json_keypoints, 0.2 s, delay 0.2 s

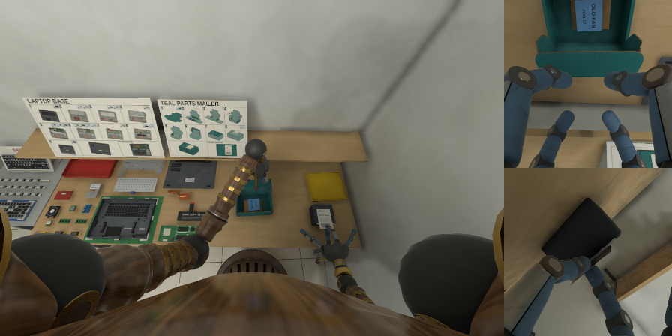R 331 -420 82, 93 0 -38, 38 -1 93, 0, tips 0 -9 179, 143 0 160, 0 8 178, -143 0 160. L 556 -14 300, 14 1 -99, -73 68 -10, 65, tips 0 42 179, 42 0 179, 0 -42 179, -43 0 179. Base. Head 0 60. Camera 101 -3 1169, 50 0 -87, 0 -100 0
{"right": {"points": [220.2, -420.1, 127.0, 327.6, -420.4, 72.8, 335.1, -420.5, 91.3], "thumb": [0.0, -8.8, 178.9], "index": [143.0, 0.0, 160.2], "middle": [-0.1, 8.3, 178.4], "ring": [-142.7, 0.0, 160.2]}, "left": {"points": [539.4, -15.1, 418.8, 525.4, 15.0, 296.0, 587.3, -42.6, 304.1], "thumb": [0.0, 42.2, 178.6], "index": [42.0, 0.1, 178.6], "middle": [0.0, -42.4, 178.6], "ring": [-42.8, 0.1, 178.9]}, "base": [0.0, 0.0, 0.000], "head": [0.001, 1.050]}

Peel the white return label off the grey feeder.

{"right": {"points": [192.5, -420.5, 142.4, 299.1, -420.8, 86.5, 306.9, -421.0, 104.9], "thumb": [0.0, -1.2, 174.9], "index": [130.5, 0.0, 169.2], "middle": [-0.1, -2.9, 172.2], "ring": [-129.6, 0.0, 169.3]}, "left": {"points": [544.1, -15.2, 401.7, 523.4, 14.7, 279.6, 586.3, -43.2, 284.8], "thumb": [0.0, 42.9, 179.0], "index": [41.8, 0.0, 178.6], "middle": [-0.1, -42.4, 178.5], "ring": [-42.9, 0.4, 178.9]}, "base": [-0.2, 0.1, 0.000], "head": [-0.001, 1.049]}
